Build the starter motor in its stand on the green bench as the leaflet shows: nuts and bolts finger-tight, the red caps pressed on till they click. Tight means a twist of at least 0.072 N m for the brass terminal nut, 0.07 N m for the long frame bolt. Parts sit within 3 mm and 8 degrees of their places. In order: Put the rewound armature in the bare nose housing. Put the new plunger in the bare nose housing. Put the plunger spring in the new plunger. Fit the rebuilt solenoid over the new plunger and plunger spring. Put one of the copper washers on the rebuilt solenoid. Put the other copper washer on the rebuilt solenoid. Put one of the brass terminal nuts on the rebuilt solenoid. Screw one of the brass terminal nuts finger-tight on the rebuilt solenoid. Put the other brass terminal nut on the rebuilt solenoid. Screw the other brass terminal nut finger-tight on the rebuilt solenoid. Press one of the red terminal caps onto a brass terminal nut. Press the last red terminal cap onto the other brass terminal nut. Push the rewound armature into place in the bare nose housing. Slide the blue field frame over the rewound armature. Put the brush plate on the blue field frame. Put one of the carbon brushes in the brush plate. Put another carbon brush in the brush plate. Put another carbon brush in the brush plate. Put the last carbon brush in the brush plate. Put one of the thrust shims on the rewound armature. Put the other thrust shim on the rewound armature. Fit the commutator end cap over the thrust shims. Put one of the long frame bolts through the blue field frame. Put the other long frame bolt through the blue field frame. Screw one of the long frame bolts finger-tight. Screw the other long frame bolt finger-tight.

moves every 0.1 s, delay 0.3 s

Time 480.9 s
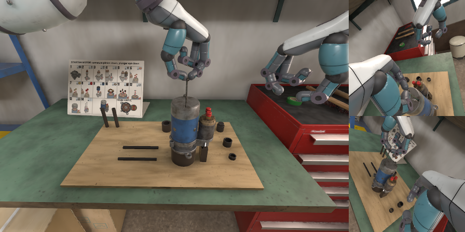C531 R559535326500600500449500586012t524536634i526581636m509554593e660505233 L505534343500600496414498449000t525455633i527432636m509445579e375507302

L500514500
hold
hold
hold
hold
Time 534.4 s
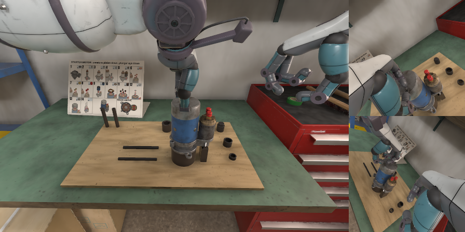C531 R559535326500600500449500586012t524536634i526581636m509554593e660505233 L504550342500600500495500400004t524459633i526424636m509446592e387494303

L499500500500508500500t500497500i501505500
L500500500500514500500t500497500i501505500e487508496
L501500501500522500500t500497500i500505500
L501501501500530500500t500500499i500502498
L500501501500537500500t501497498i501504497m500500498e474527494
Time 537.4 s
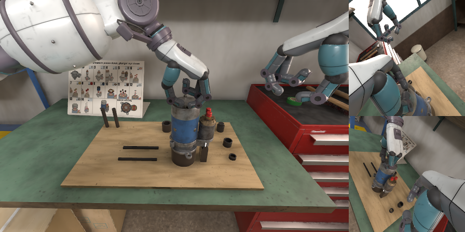C531 R559535326500600500449500586012t524536634i526581636m509554593e660505233 L506550343498600500400498496001t524458633i527428635m509445579e377522307

L499498499501456498500m500500507
L499498499501456499500m500500508e507466492
L499499499501455500500m500500507
L500499499502455500500e523464501
L500499499502455500500e529473508
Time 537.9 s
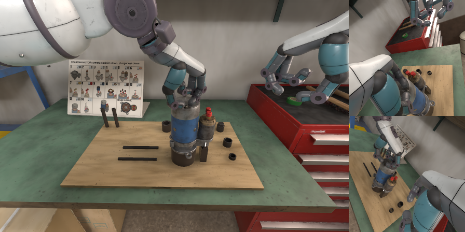C531 R559535326500600500449500586012t524536634i526581636m509554593e660505233 L505550343500600499431499427004t524459633i526424636m509446587e374507300

L500499499501458500500m500500502e533485515
L500500500501473501500
L500500501501489501500
hold
hold
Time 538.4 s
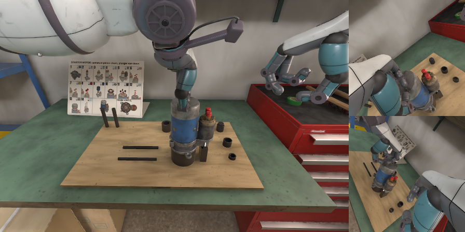C531 R559535326500600500449500586012t524536634i526581636m509554593e660505233 L504550342501600499494499400004t524459633i526424636m509446593e385497304

hold
hold
L501500500500501500500t500497500i500504500
L500500500500503500500t500495500i501505500
L500500500500506500500i501505500
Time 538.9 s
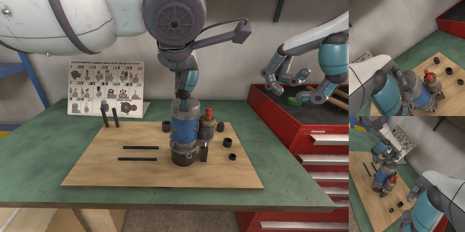C531 R559535326500600500449500586012t524536634i526581636m509554593e660505233 L504550342500600500495500400004t524459633i526424636m509446593e387496304

L500500500500511500500t500496500i501505500
L500500501500518500500t500501500i500505500
L500500501500526500500i500501500
L500501501500534500500t501498499i501503498m500500499
L500501500500540500500t501495497i501505496m500501496e477527494
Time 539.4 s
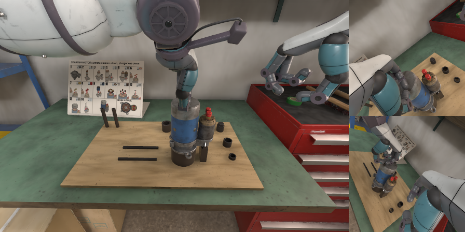C531 R559535326500600500449500586012t524536634i526581636m509554593e660505233 L504550342500600500480500402000t524455633i527430636m509446593e383499304

L500500500500543500500t501494497i501507496
L501500500499544499500i501507496m500500496
L501501500499544499500t500494498i501508496m500500496
L502501500499544499500m500500496e502530510
L502501500499544500500m500500496
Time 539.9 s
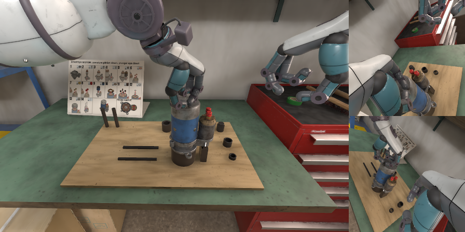C531 R559535326500600500449500586012t524536634i526581636m509554593e660505233 L505550343498600501422499437000t525455633i527430636m509446589e373513302

L502501499499544500500m500500496
L501502499499544500500m500500496e523523520
L501502499499544501500
L501502499499544501500m500499497
L500502499499542501500e537513522
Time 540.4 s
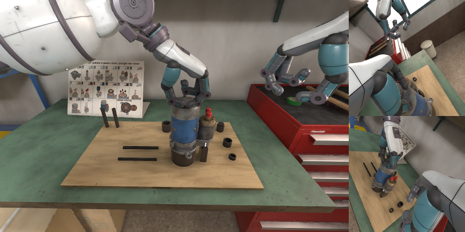C531 R559535326500600500449500586012t524536634i526581636m509554593e660505233 L506549342500600501400500509000t524455633i527431636m509446582e379526309

L500502500499527501500
L500501500499511502500t500493496m500499499
L499501500
hold
hold
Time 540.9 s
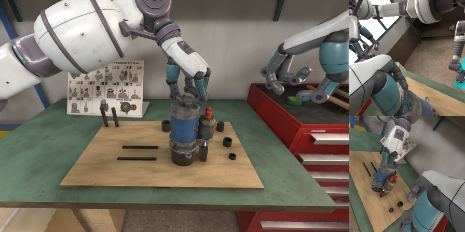C531 R559534326500600500449500586012t524536634i526581636m509554593e660505233 L506549342501600500420500560000t524455634i527431636m509445579e391531317

L499501500500498500500t500495497i501505497
L499501500500493500500t500498499i500502499
L499501500500481500500t500501500i500499500
L499501500500469500500e472491484
L498500500501461500500i500498500
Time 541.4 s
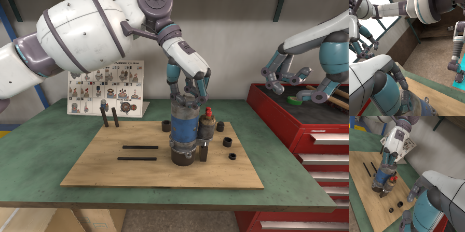C531 R559534326500600500449500586012t524536634i526581636m509554593e660505233 L506549342500600500418500557000t524455633i527431635m509444579e391531317

L498499500501458500500t500502500i500498500e466481477
L499499500501456499500t500504500i499496500
L499499500501456498500t500504500i499495500m500500501e475472477
L499500499501456498500t500502500m500501506
L499499499501456498500m500502509
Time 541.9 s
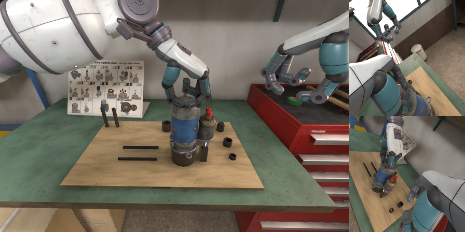C531 R559535326500600500449500586012t524536634i526581636m509554593e660505233 L505550343498600500400498496001t524458633i527428635m509444579e378524308

L499499499501455499500m500502509e498469489
L499499499501455499500m500500507
L500498499501456499500m500499505e515467498
L500499499501456500500
L500499500501455500500e530466506
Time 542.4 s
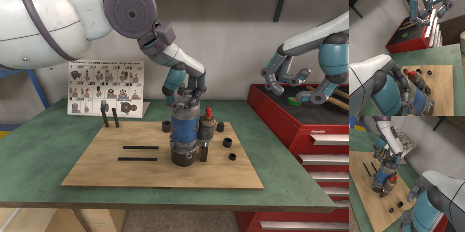C531 R559535326500600500449500586012t524536634i526581636m509554593e660505233 L505550343499600499432499427004t524460633i526424635m509447590e374509301

L500499499501458500500
L500499499501472501500
hold
hold
L499500501
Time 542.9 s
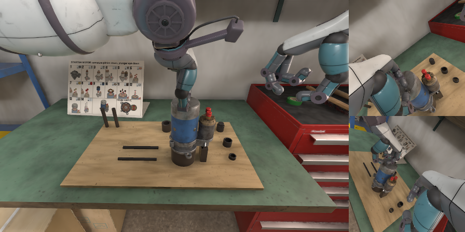C531 R559535326500600500449500586012t524536634i526581636m509554593e660505233 L504550342501600499494500400004t524460633i526424635m509445592e385496304

hold
hold
L501500500500501500500t500496500i500503500
L500500500500503500500t500495500i500505500
L500500500500507500500t500495500
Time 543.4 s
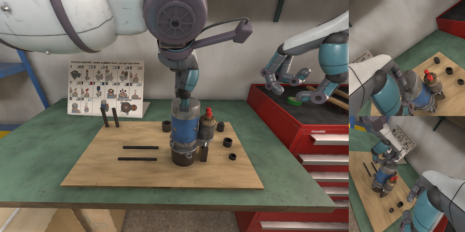C531 R559535326500600500449500586012t524536634i526581636m509554593e660505233 L504550342500600500496500400004t524460633i526424635m509445592e387495304

L499500500500511500500t500496500i500505500e490505496
L500500501500518500500t500497500i500505500
L500500501500525500500t500502500i500505500
L500501501500534500500t501499499i501502499e475524494
L500501501500540500500t501496497i501504497m500500498
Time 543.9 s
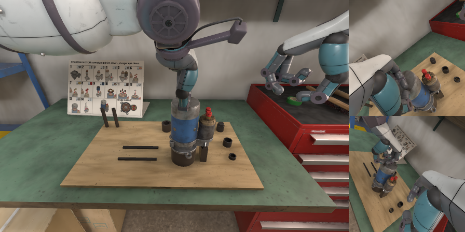C531 R559535326500600500449500586012t524536634i526581636m509554593e660505233 L504550342499600500480500402000t524455634i527430636m509445592e383497303

L501500500500543499500t501493497i501506496m500501496
L501501500499544499500t501493497e484532500
L501501500499544499500t501493497i502508496m500500496
L502501500499544500500m500500496
L502501500499544500500m500500496
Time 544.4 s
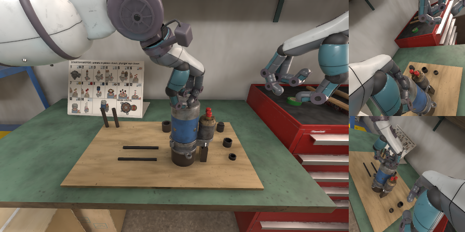C531 R559535326500600500449500586012t524536634i526581636m509554593e660505233 L505550343499600501422500437000t525454633i527430636m509446589e373511301

L502502499499544500500m500500496e518527519
L501502499498544500500
L501502499498544501500m500500496e530521523
L501502499499544501500
L501502499499542501500e537512522
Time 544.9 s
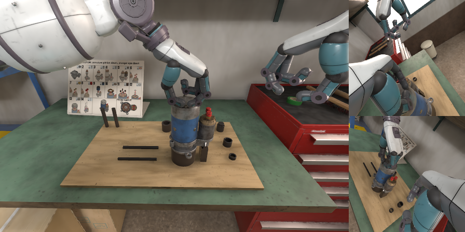C531 R559535326500600500449500586012t524536634i526581636m509554593e660505233 L506549343500600501400500509000t525454634i528430636m509446583e379525309

L500501499499527501500m500499498
L500502500499511502500
hold
hold
L499502500500498501500t500494497i501505497m500499500
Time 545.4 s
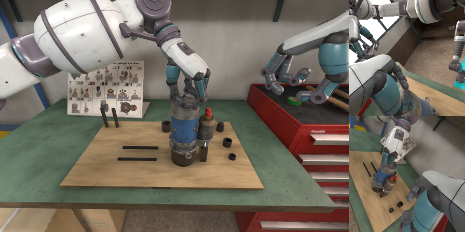C531 R559535326500600500449500586012t524536634i526581636m509554593e660505233 L506549342501600500420500560000t525455634i528431636m509445579e391531317

L499501500500494501500t500498499i500502499m500499500
L499501500500481501500t500501500i500499500m500501500
L499501500500468500500m500501500e471489483
L498501500500459499500t500502500
L498499499501456499500i500498500
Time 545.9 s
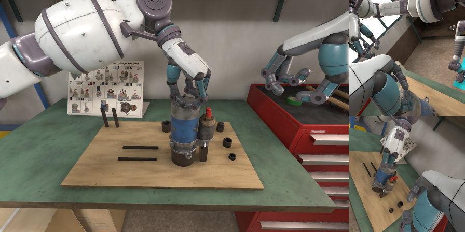C531 R559535326500600500449500586012t524536634i526581636m509554593e660505233 L506550342499600500414499551000t525455634i528431636m509444579e389530316

L499500499501455499500t500504500i499496500e470477476
L499499500501455499500t500504500i499494500m500500504
L499499500501455499500t500502500m500500507
L499498499501456498500i499497500m500502509e490468483
L499499499501457498500i499500499m500500508
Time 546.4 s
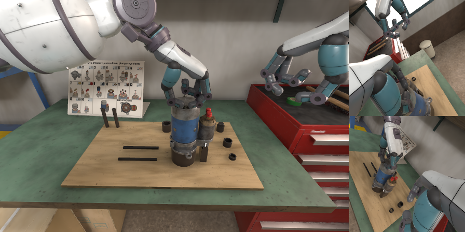C531 R559535326500600500449500586012t524536634i526581636m509554593e660505233 L505550343498600500402498479003t525459634i527426636m509445580e375519305

L499499499501458499500m500500506
L500500499501470500500m500499504
L500500500501486500500e504487498
hold
hold
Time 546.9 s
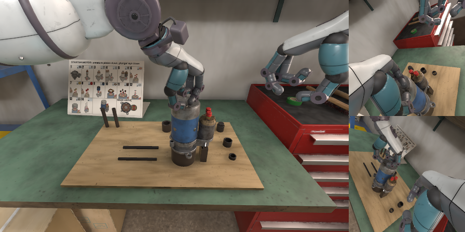C531 R559535326500600500449500586012t524536634i526581636m509554593e660505233 L505550342500600499439500421004t525460634i526424635m509446591e374506301

hold
hold
Lt499497499i500502500
L501500499500501500500t499495499i500504500
Li501504500
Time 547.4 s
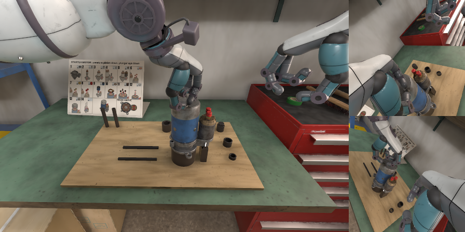C531 R559535326500600500449500586012t524536634i526581636m509554593e660505233 L505550343500600500441500419004t525460634i526424635m509446592e375504300

L500500500500504500500t500496500i500505500
L500500500500514500500i500505500
L500500501500524500500t500497500i500505500
L500501501500531500500t501499499i501503499
L501501501500534500500t501493496i501508495m500500497e498522506
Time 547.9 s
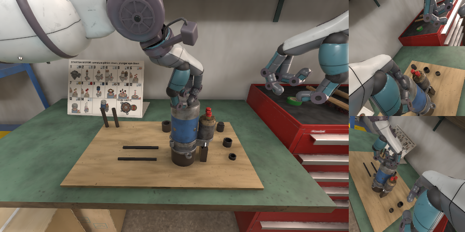C531 R559535326500600500449500586012t524536634i526581636m509554593e660505233 L505550342500600500434500425000t524454633i527429636m509446592e374506300

L501501500499534500500t502487492i503513491m500501496
L502501500499532500500t502485492i503514491
L501501500499521500500t501484491i503516490m500500496
L501501500500509500500i503516491m500500496
Lm500500496
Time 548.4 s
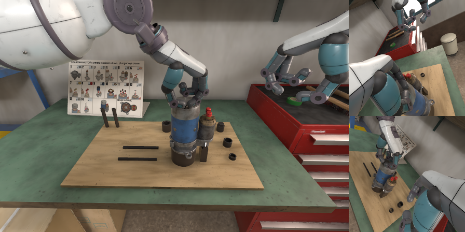C531 R559535326500600500449500586012t524536634i526581636m509554593e660505233 L505550342500600500404500471000t525454633i527430636m509446589e373517303

Lt501484491m500500496
L501501499t501488494i500512493m500500498
Lt501496498i500504498m500500501
L501501500500496500500t501500500i501500500m500500503
L500501500500483500500t501501500i501499500m500500502e495485492
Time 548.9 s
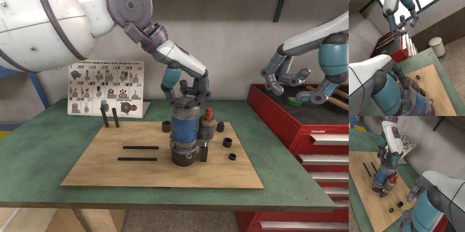C531 R559535326500600500449500586012t524536634i526581636m509554593e660505233 L505550343500600500402500479000t524454634i529430636m509446583e374519305

L499500499500470500500t501501500i501498500
L499499499500462500500t500502500i500498500
L499499499500461500500t500504500i500496500
L500499500501474499500t500504500i499495500m500500504e503480495
L500499500501489500500i498496500m500500506
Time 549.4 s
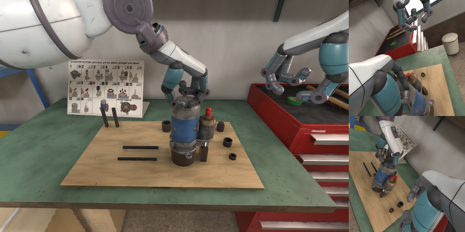C531 R559535326500600500449500586012t524536634i526581636m509554593e660505233 L505550342500600499415499447000t525456634i530429636m509446585e372512301

L500500501
Li498499500m499499503
Lm499499502
Lt499500500
L500500499500509500500m500500501
